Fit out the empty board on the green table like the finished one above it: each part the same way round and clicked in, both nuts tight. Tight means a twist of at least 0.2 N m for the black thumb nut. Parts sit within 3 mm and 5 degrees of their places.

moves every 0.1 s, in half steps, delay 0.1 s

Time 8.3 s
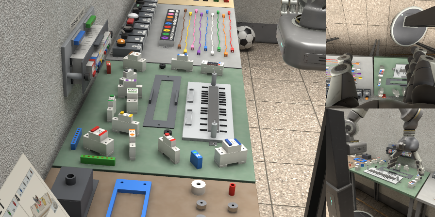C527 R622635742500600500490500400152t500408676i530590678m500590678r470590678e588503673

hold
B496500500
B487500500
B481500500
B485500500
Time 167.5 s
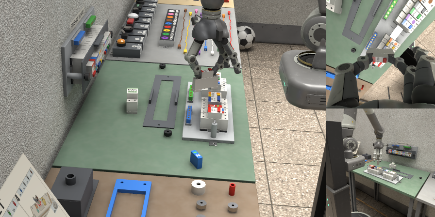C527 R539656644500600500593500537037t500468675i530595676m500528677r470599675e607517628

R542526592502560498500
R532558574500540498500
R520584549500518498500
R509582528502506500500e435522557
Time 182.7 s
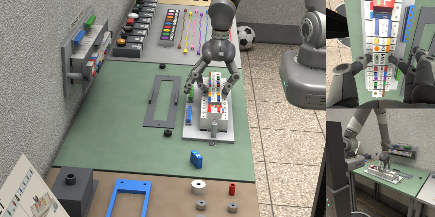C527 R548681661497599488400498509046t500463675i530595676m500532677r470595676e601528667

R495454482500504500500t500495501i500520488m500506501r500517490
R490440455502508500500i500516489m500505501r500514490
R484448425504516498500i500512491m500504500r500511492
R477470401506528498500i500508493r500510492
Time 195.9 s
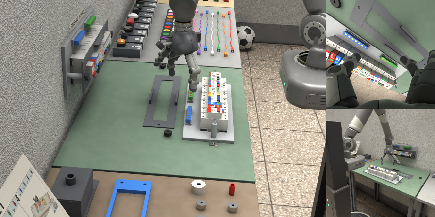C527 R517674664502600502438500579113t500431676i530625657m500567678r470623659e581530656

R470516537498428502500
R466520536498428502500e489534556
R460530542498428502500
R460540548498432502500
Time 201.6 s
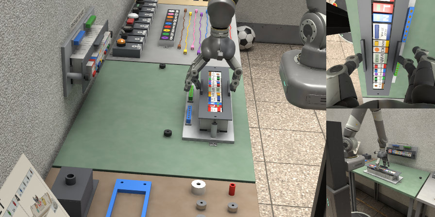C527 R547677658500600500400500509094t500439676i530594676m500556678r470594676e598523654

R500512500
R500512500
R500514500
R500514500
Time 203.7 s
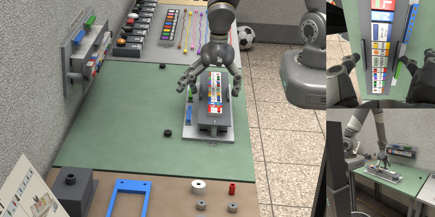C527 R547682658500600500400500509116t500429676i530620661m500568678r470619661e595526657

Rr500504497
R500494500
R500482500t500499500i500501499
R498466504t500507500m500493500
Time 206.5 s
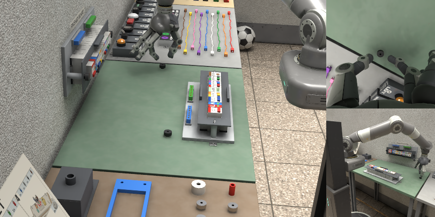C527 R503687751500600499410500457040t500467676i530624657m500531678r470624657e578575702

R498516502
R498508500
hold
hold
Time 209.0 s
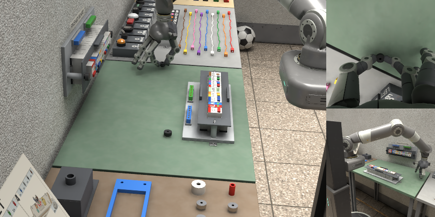C527 R503693752500600500409500459017t500478674i530608669m500518676r470608670e577579704

R500480500i500492505r500492505
R500492500i500492504r500494503
R500498500
hold
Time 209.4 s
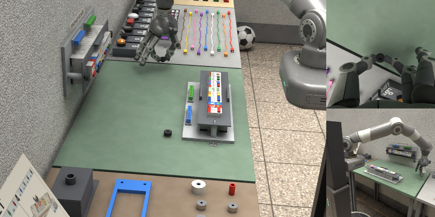C527 R503689752500600500409500459017t500478674i530599674m500518677r470600674e578578703

Ri500497501r500497501
hold
R506496492
R519490483
R538478468
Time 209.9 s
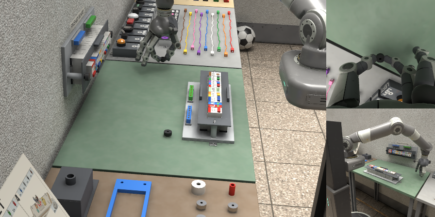C527 R503689751500600500409500459017t500478674i530594676m500518677r470596676e578577703

R559468449500498500500
R573462434498496500500
R580458428498496500500
R580456426498496500500e568418463
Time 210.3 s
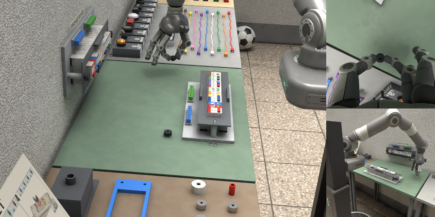C527 R515683741499600500409500458017t500478674i530594676m500518677r470595676e589562700

R580458426498496498500e566424457
R582460426498496498500e563428449
R582464424498496500500e559432443
R582476426498496500500e553440443
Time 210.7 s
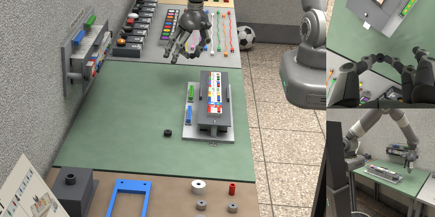C527 R533674725499600500411500455017t500478674i530594676m500518677r470595676e603544689

R580492428498496498500e543454448
R561510443
R534524468
R515526489
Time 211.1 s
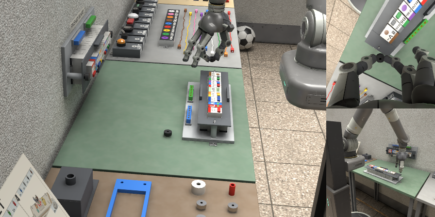C527 R550672709499600500412500453017t500478674i530594676m500518677r470595676e613533678

R506522496
R502512498
hold
hold
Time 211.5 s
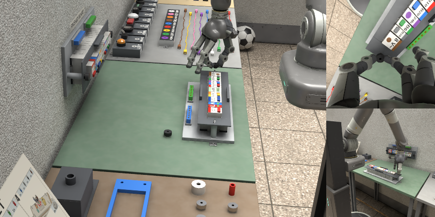C527 R552676708500600500412500453017t500478674i530594676m500518677r470595676e612534679

R498506500
R498510500
R500512500
R500510500
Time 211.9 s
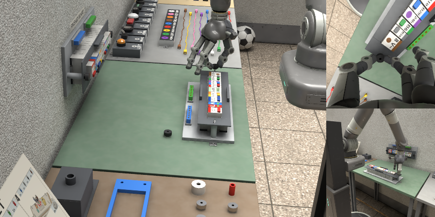C527 R552678708500600500412500453017t500478674i530594676m500518677r470595676e612535680

R500510500
R500510500500506502500
R500508500500540502500
R502504500500578500500
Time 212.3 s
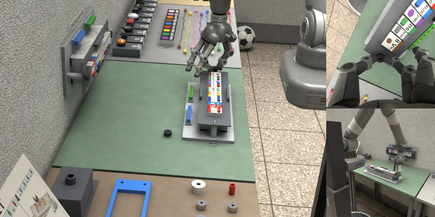C527 R552680708499600499409499459017t500478674i530594676m500518676r470595676e610536681

R500502502500594498500
R500502502500596500500e475492483
R500502500500598500500
R500502500500594500500
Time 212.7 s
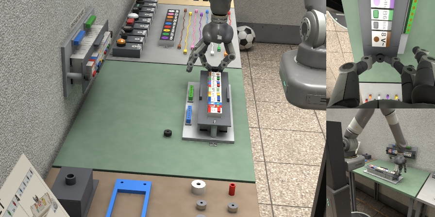C527 R552680708499600500402499519017t500478674i530594676m500518676r470595676e606534678

R500502500500576500500
R500502502500552500500
R500502502500528498500
hold
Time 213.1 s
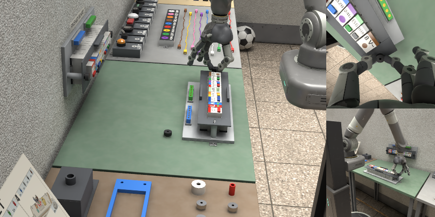C527 R552680708499600500429499570017t500478674i530594676m500518676r470595676e601532674

hold
Rt500519493m500471486r500499500
Rt500507498m500489496r500499500
R500502500t500499500m500501500r500501500
Rt500498500m500502500r500501500
Rt500497500m500503500
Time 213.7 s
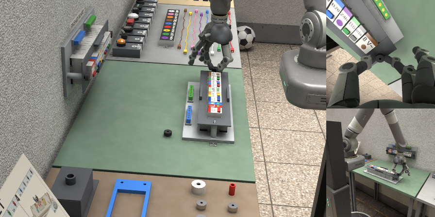C527 R552680708500600501432499573020t500476675i530594676m500520677r470596676e600532673

hold
hold
Ri500506497m500502500r500505497
R500498500i500518491m500503501r500516491
R500486500t500499501i500520489m500504501r500517490
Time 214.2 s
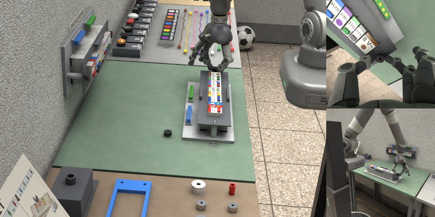C527 R552681708500600500432500573026t500473675i530598675m500522677r470598674e600532674

R500474500500492500500t500498501i500518488r500516490
R500476500500454500500i500512491r500513491e528494497
R500486500500416500500t500503500i500511491m500497500r500512491e533502512
R502492500500398500500t500505500m500496500e531506518
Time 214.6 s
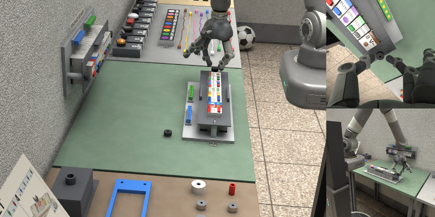C527 R552677708500600501421499561030t500472676i530618662m500525678r470617663e603531672

R500494498498394500500
R500498498498394500500t500505500i500501499m500496500
R500504500500396498500t500504500m500496500
R500506500500396498500t500506498i500498502m500491497r500499501
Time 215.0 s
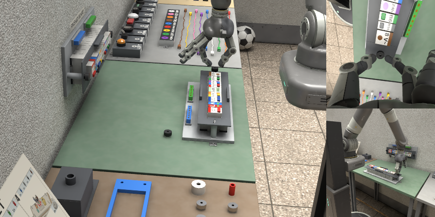C527 R552675708499600500403499475020t500478676i530625657m500521678r470624657e611533678

R500508500500404500500t500502500i500500499m500498500r500500499e523518529
R500512500500444500500t500508497i500498502m500488496r500499501
R500516500500494500500t500499501i500500499m500503502r500501499
R498512500500548500500i500504496m500503502r500504496
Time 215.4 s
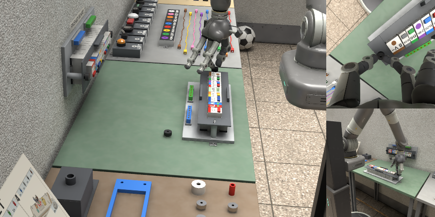C527 R552677708500600500430500428011t500482675i530622659m500516676r470622660e614536682

R502510502500590500500i500504496m500505503r500503497
R502510504500606500500t500497502i500503497m500506504r500503497
R502510502500610500500t500496502i500503497m500507504
R502510502500610498500r500504496e471494483
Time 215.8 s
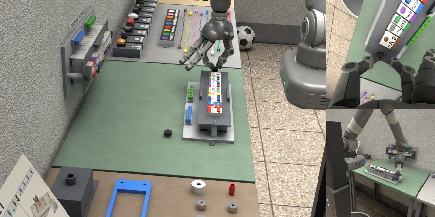C527 R552678708499600500403499475009t500482675i530621660m500514676r470622659e609534679

R502510502500610498500i500503497m500509505e473496485
R502510502500608500500m500509505
R502510502500608500500i500503497m500510505
R502510502500610498500t500499500i500503497m500511505
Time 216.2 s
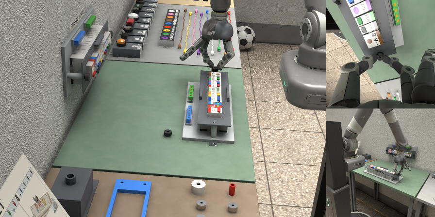C527 R552677708499600500422499563012t500479677i530619662m500514676r470622659e603531672

R502510502500608498500i500503497m500512506
R502510500500608500500i500506494m500513506
R500504500500608500500t500501500m500501500e477498485
R498502502502608500500t500502499m500494497
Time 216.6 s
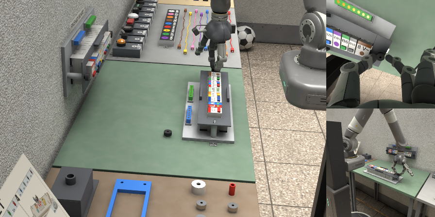C527 R552679708500600500483500599025t500477677i530618663m500525682r470622659e597531669

R498500502502608500500m500493497
R498500502502608500500t500503499m500495498
R500500502502608500500t500504499m500496498
R500500502502608500500m500495498e479498483
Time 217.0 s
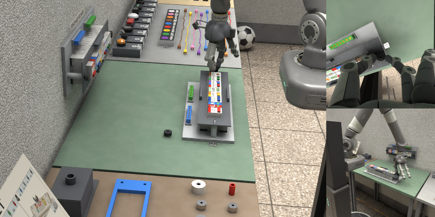C527 R552679708500600500561500579021t500477676i530619662m500522680r470622659e592530665

R500500502500608500500t500505499m500495498
R500500502500608500500m500494498
R500500502502608500500t500506498m500494497
R500500502502608500500m500493497
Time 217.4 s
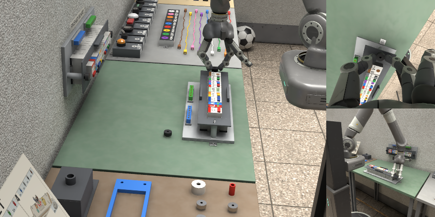C527 R552679707500600499600500510021t500477677i530619662m500521679r470622659e587530661

R500498502502602500500t500507498
R502492502500572500500i500505496m500489496r500502498e491498484
R502484502500538500500t500513495i500502499m500479492r500498501e503494488
R502486502500516500500t500516494i500497502m500475490r500495504e502494492
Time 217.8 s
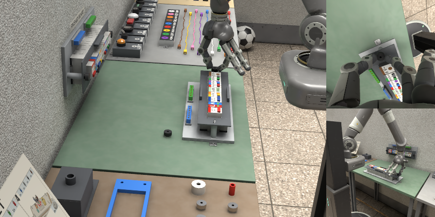C527 R552678707500600500582500443019t500478676i530619662m500520678r470622660e582530656

Rt500510496i500494505m500485494r500495504e500498496
Rt500493503i500505495m500512505r500505496
hold
Ri500505496
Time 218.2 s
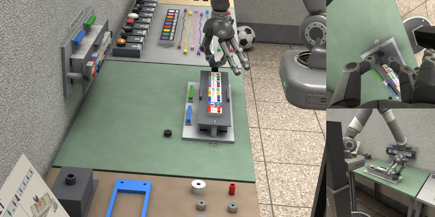C527 R552677708500600500578500437003t500485674i530619662m500511676r470616664e583530655

Ri500503497r500505495
Ri500505496r500504496
R500500500500478500500r500505496
R500498500500434500500r500503497
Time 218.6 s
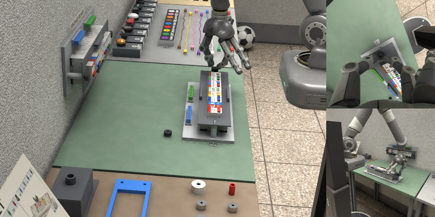C527 R552677708500600500578500437014t500480676i530622659m500518678r470620661e583529655

R500498500500404500500r500504496
R502500500500394500500r500502498
R502500500500392500500
R500500500500392500500e529498523
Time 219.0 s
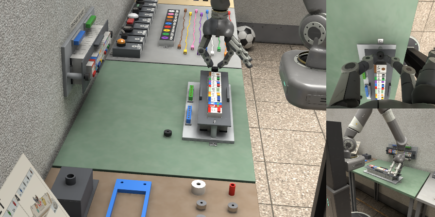C527 R552676708500600500600500498014t500480676i530624657m500518678r470624657e586529658

R500500500500392500500
R500500502500392500500
R498500500498392500500
R500500500498392500500
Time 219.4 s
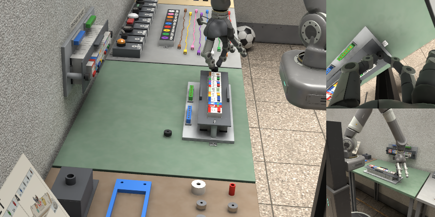C527 R552676708500600501560499580014t500480676i530624657m500518678r470625657e593529664

R500500500500392500500
R500500500500394500500e527504521
R500500500498394500500
R500500500498392500500
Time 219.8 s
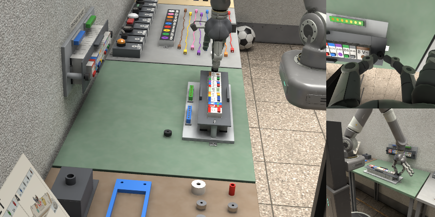C527 R552676708500600501491499600014t500480676i530624657m500518678r470625657e597529667

R500500500500392500500
R500500500500392500500
R500500500500392500500
R500500500498392500500e529508525
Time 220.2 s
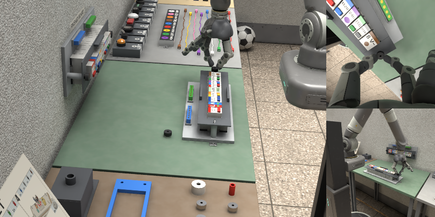C527 R552676708500600500419500559014t500480676i530624657m500518678r470625657e602530671

R500500498498394500500
R500500500500394500500
R500502498500392500500
R500504500500392500500e529516527
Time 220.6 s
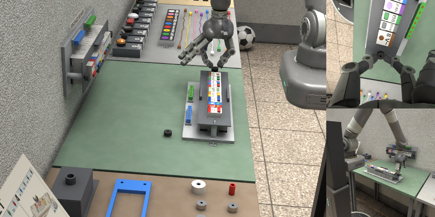C527 R552676708500600500402500479014t500480676i530624657m500518678r470625657e608532676

R500508500500416500500
R502512500500464500500
R500512500500516500500
R500510500500568500500
